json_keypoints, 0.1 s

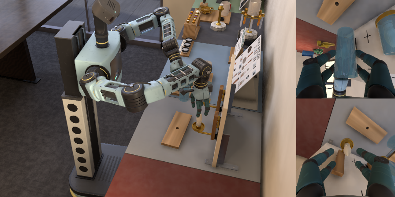R 553 -191 1006, 7 1 -100, -36 93 -1, 52, tips 19 -34 131, 19 33 131, -19 33 131, -19 -33 131. L 473 -44 1017, 44 -65 -62, 83 56 0, 42, tips 19 29 130, 19 -29 130, -19 -24 130, -19 24 130. Base. Camera 526 -1338 1950, -14 77 -62, 98 18 0
{"right": {"points": [545.0, -192.6, 1125.3, 566.4, -224.6, 1006.1, 540.2, -157.9, 1005.0], "thumb": [18.5, -34.5, 131.2], "index": [18.6, 33.3, 131.3], "middle": [-18.6, 33.0, 131.2], "ring": [-18.6, -33.5, 131.3]}, "left": {"points": [420.0, 34.0, 1091.7, 498.4, -26.8, 1017.4, 447.1, -61.6, 1017.6], "thumb": [18.8, 28.9, 130.3], "index": [18.6, -29.3, 130.3], "middle": [-18.6, -24.0, 130.3], "ring": [-18.6, 23.7, 130.3]}, "base": [0.0, 0.0, 0.000]}

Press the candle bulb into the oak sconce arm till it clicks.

{"right": {"points": [508.5, -242.9, 1143.1, 536.0, -278.4, 1024.8, 506.8, -203.6, 1022.8], "thumb": [18.5, -38.4, 131.1], "index": [18.6, 38.2, 131.2], "middle": [-18.6, 37.8, 131.1], "ring": [-18.6, -38.5, 131.1]}, "left": {"points": [435.4, -0.8, 1111.8, 510.3, -61.9, 1036.8, 472.5, -90.0, 1036.9], "thumb": [18.6, 12.6, 126.4], "index": [19.1, -3.2, 122.0], "middle": [-16.6, -6.9, 125.2], "ring": [-16.6, 4.2, 123.3]}}
